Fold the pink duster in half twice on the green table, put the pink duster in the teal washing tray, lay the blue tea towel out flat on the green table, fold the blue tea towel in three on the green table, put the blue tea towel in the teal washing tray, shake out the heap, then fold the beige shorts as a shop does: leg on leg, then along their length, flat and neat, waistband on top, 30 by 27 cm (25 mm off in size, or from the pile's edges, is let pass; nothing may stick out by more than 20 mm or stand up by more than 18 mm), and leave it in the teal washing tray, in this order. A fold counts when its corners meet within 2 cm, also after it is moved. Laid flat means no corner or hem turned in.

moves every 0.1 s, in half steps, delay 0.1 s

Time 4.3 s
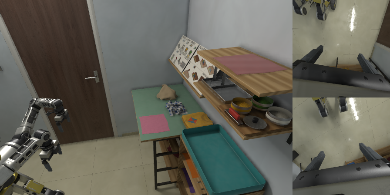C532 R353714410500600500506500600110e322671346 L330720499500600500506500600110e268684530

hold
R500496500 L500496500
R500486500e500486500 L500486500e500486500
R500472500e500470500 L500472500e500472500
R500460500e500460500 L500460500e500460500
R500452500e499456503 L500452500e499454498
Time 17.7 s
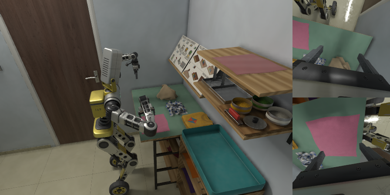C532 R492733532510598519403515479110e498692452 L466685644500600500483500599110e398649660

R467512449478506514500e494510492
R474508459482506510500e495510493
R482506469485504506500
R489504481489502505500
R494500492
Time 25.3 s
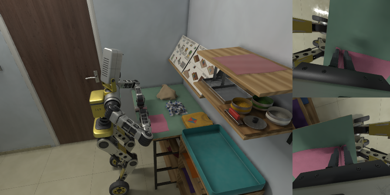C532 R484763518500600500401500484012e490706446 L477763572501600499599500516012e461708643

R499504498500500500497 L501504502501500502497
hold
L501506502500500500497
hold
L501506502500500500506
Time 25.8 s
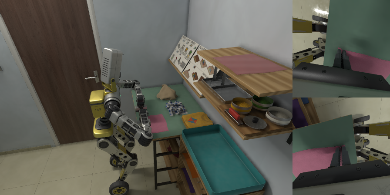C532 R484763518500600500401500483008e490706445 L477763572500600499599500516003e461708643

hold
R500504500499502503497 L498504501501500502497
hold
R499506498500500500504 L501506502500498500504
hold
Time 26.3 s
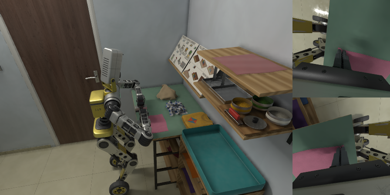C532 R484763518500600500401500484003e490706446 L477763572500600500599500516003e461708643

R500504500500500500495 L500504500500500500495
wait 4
L499506503
hold
hold
R502498499 L503498501503500501500
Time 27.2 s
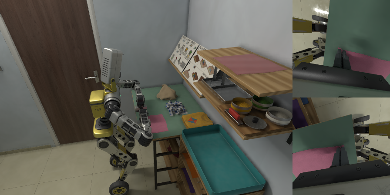C532 R484763518500600500401500484002e490706446 L477763572501600499599500516002e461708643

R506490499 L505490502503500503500
R512482502499500503500 L512482502502500504500
R514476503 L516476502
R518474501499500503500 L519474503500500504500
R522472501498500505500 L521474504500500504500
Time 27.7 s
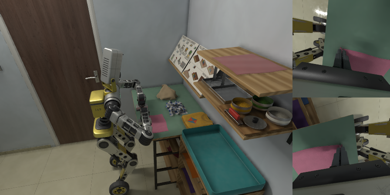C532 R486760518499600500401499484002e491705446 L479760573499600500599501516002e463706643

R525474502498500505500 L523476503500500504500
R526476504500500504500 L525476502498500505500
R525478502499500507500 L523476503499500507500
R525478502498500510500 L524478505500500509500
R526478504498500510500 L526480504500500509500
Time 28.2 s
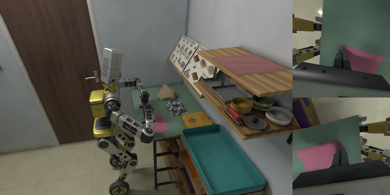C532 R493753519493600499402493484002e493701447 L486753573493600499598507516002e465702642

R528480503500500509500 L528480503498500510500
R528482503500500509500 L528480503498500510500
R528482503498500510500 L528482503498500510500
R529486502498500510500 L528486505498500512500
R530490504498500512500 L530490504498500512500
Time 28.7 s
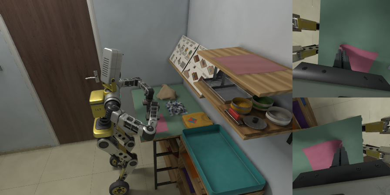C532 R500747519484599497403484484002e496698450 L493747574484599498597516516002e469699640

R530498504498500512500 L532498504500500511500
R532504504498500510500 L533504505500500511500
R531510502498500510500 L530510504498500510500
R529514502498500510500 L528514503498500510500
R528518503498500512500 L528518503498500510500
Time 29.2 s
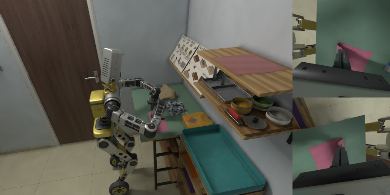C532 R509747520474597496405474484002e498698455 L502747576474596496595527516002e472698635

R528520503498500510500 L528520503498500510500
R526520504498500510500 L526522504500500509500
R525520502498500510500 L524520505500500509500
R525522502498500510500 L526520504500500509500
R525522502499500507500 L526522504499500507500
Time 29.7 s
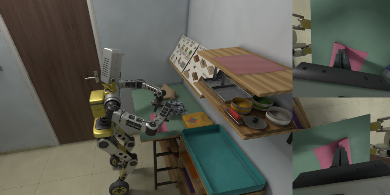C532 R516752521464593494408464485002e500700462 L509752577465593495592536515002e476700629

R525524502500500504500 L526524504499500507500
R525524502499500503500 L523524503
R522524501497500503500 L520522502500500504500
R518520501499500503500 L519520503
R512516502499500503500 L514516503501500502500
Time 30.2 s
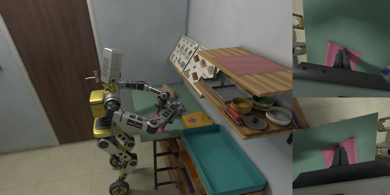C532 R523758522459591493410459485002e502702469 L516758577459591494590542515002e479702621

R509512500499500503500 L507512501
L503508501
hold
R500500500 L500502500
hold
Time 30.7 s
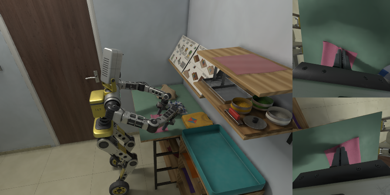C532 R525761522458590493411457485002e502702472 L518761578458591494589542515002e480702619

R502500499
R507500501 L505500502
R512500502 L510500502
L507502501
L503500501
hold
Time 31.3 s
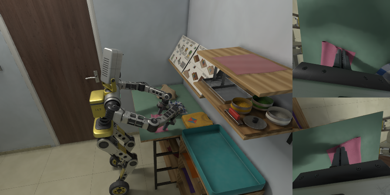C532 R527761523458590493411457485002e502702473 L519761578458591494589542515002e480702617

hold
R500498500502500499510 L500498500500500500510
R500496500501500497521 L500496500499500498521
R500496500500500496500 L500494500500500496500
R500494500501500493515 L500494500501500493515
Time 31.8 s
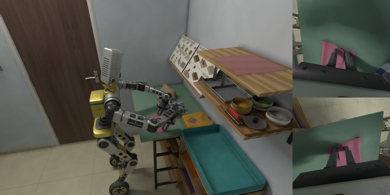C532 R527760523459591493410459485023e502702472 L519760578459591494590541515023e480702618

R500492500500500491500 L500494500500500491500
R500492500501500493506 L500494500501500493506
R500496500502500495500 L500494500502500495500
R500498500 L502496499500500496500
R500498500499500498500
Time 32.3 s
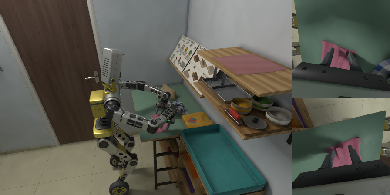C532 R527759523465594494408465485044e502701469 L519759578465594495592535515044e479701621

L500500500
hold
hold
R496502502502500495494e500494489 L497500499502500495494
R490500502503500488481 L493500499503500488481e492492523
R486498504502500480500 L490500498505500481500
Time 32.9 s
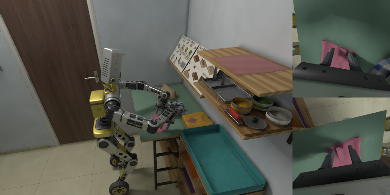C532 R526759523467594494407467484043e502701468 L519759578467594495593533516038e479701622

R486500504504500474489 L489500496504500474489
R486502502506500473500 L488500497503500472500
R487502499506500473500 L488502498503500472500
R489508500503500472500 L493508499504500474500
R493516499504500474500 L495516498504500474500
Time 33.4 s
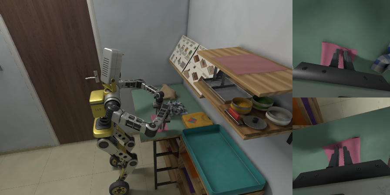C532 R523759523490599499402490484014e499700458 L516759577490599499598510516014e474701632

R496516500503500481500 L495516498503500481500
R497510499502500488497 L495510498502500488497
R498508501 L500506500
R499506498
R501504497500500500500
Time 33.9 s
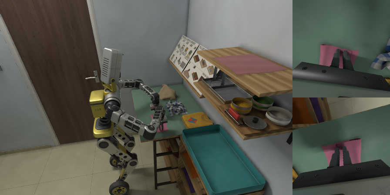C532 R521761524506600501402506483011e497702454 L515762577505600501598495517011e471702635

hold
R500500500
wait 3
R500502500 L500502500
hold
R500502500
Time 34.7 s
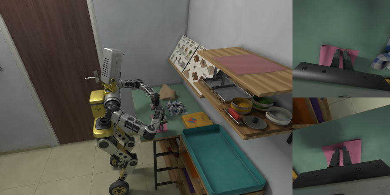C532 R521762523506600501402506483011e496702454 L515762577505600501599495516011e471702635

R500502500
R500504500 L500502500
hold
L500502500
hold
L500502500
R502504499501500502505 L500502500500500500505
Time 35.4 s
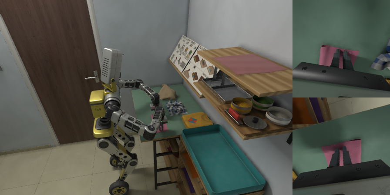C532 R521762524506600501402506483011e496702454 L515763577505600501599495516011e471702635

L503502501
R504504500499500503505 L504502500501500502507
L504502500
R506502499499502503504 L504502500501500502504
R506502499 L505502502
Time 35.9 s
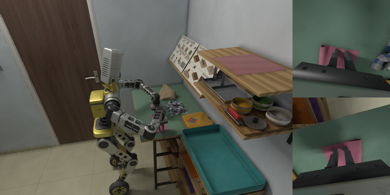C532 R522762524504600501401504483024e497702455 L516763577504600502599496516023e471702634

R507502501500500500505 L505502502498500501504
R507502501 L507504501498500501500
R507502501500500500504 L507504501501500502504
R506502499499500503500 L505502502
R504502500 L503502501500500500500
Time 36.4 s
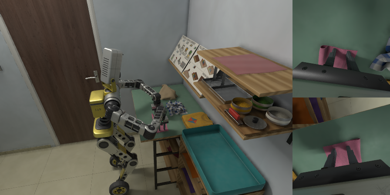C532 R523762524503600501401503484032e497702456 L517763577502600501599497516031e472702634

L503502501
hold
hold
R502492499501500502503 L500490500498500501503
R500480500502500504516 L500478500499500503517
R499466498 L497464499499500503500
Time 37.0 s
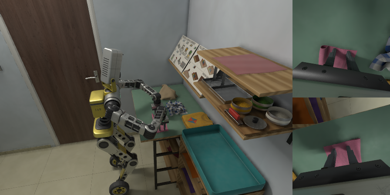C532 R524762524502600500401502483035e497702456 L517762577502600501599498517035e472702634

R497456499499500503518 L495454498499500503518
R496452500 L490450498
R491452500500500500517 L487450499500500500517
R488452498500500500500 L482452499
R487456499500500500507 L481456497501500502506
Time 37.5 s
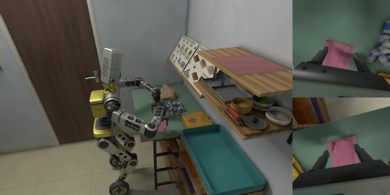C532 R523750523501600500401501484083e498697455 L515750577501600500599499516083e473697635

R490466498 L483468496
R493478499 L488478497
R496490500 L493490499
hold
hold
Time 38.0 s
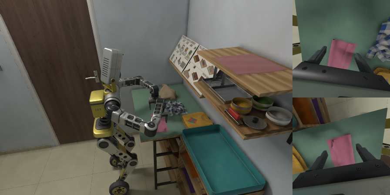C532 R520742523501600500401501484090e499694454 L511742576500600500599500517089e473694636

R499500498501508502497 L497502499500494500497
R495500498501516502493 L497502497500484500494
R493502499500524500500 L494500496500476500500
R491502500500528500496 L491500495500472500495
R488502498500532500500 L491502495499468498500
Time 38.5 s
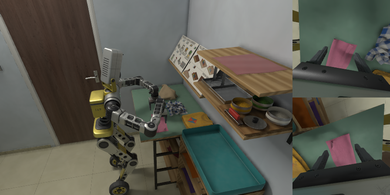C532 R519742523500600501400500495083e498695454 L510742576500600500596500527083e473695636

R488504498500536500495 L491504495499466498495
R490506498498536501500 L491506495500464500500e500500500
R491506500498536501495 L491506495501464502496
R489508500500534500500e498500496 L491506495500464500500
R489508500500534500495 L491508495500464500495
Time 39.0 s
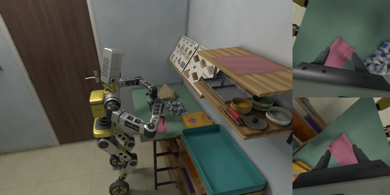C532 R516743523500600500404500527069e498696453 L508743574500600500583500556069e472696636

R491508500500536500500 L492510497500464500500
R491510500500536500496 L494512496500466500495
R491512500500536500500 L494512496500466500500
R493512499500536500495 L493512494498464501495
R493514499500536500500 L491514495498464501500
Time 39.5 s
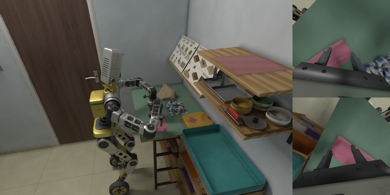C532 R514746523500600500418500558060e497698453 L506746573500600501559499581059e472699636

R491516500500534500495 L494514496500464500495
R492516501500534500500 L494516496502464499500
R494516501500536500495 L494518496500466500496
R494518501500536500500 L494518496500466500500
R494520501500536500495 L494518496500464500495
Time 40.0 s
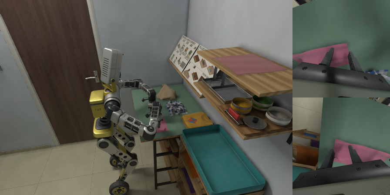C532 R512750522500600500443500582045e496701452 L504750572500600500529500596045e471703635

R494522501500536500500 L494520496500464500500
R494522501502534499500 L497524497500466500497
R496526500502530499500 L497528497500468500500
R496532500500528500496 L497532497500472500500
R497532499498522501500 L496532500500480500500
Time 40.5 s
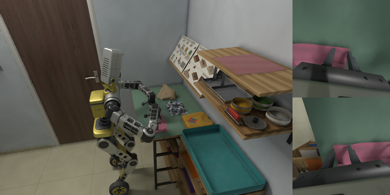C532 R510756523501600500472500596040e494706452 L503756571500600500496500600037e469707634

R498526501500514500500 L498526501500486500500
R498516501500508500500 L500514500500492500500e498500501
R498506501500502500500 L500506500500498500497
L501506502500500500500
hold
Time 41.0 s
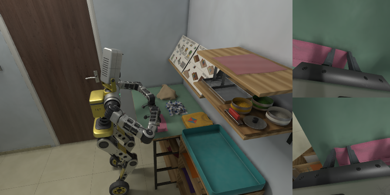C532 R509761523501600500484500599036e493708453 L502761571500600500484500599034e468709634

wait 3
L499504503
hold
hold
L499506503
hold
hold
R501506497
hold
R500504496
R500504496498500501494 L501504502500500500497
R502504499 L500504500
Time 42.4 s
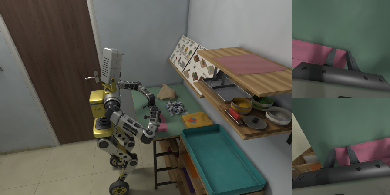C532 R509762523500600501484499599033e493709452 L502762571500600500484500599034e468709634

R501506502498500501496 L499506498500500500496
R498504505 L501502497
R500502504500500500496 L502500495500502500495
R500500504 L502502495
R500502504500498500495 L500504496500500500496
